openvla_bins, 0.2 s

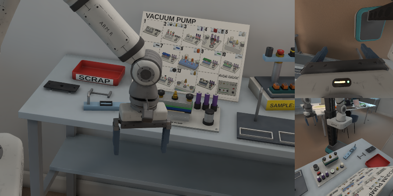R -18 127 1236, -7 88 46, -98 2 -19, 110. Base. Camera 863, 7 -88 -46

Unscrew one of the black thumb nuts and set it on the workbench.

128 128 128 128 128 128 255 139 126 123
